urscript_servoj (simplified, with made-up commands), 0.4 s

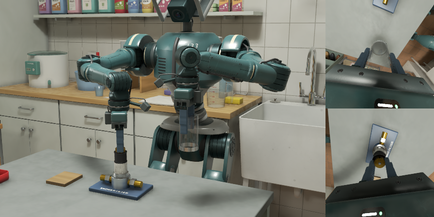R joints 84 8 -89 65 -95 88 -63, 536 -8 146, 0 0 -100, 86 51 0, 29. L joints 82 40 -71 90 -97 104 145, 507 209 227, -1 1 -100, -99 -12 0, 56. Torso joints 441. Base. Camera 1613 687 528, -87 -44 -20, -45 89 0
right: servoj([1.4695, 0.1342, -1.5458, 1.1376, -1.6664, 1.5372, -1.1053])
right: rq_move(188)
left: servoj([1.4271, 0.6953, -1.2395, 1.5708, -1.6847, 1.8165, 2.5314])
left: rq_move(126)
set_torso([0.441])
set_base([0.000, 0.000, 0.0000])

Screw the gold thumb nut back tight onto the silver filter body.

right: servoj([1.4381, 0.1374, -1.4971, 1.1475, -1.7149, 1.5651, -0.2193])
right: rq_move(255)
left: servoj([1.4256, 0.6957, -1.2401, 1.5731, -1.6861, 1.8151, 2.5330])
left: rq_move(149)
set_torso([0.442])
set_base([0.000, 0.000, 0.0001])
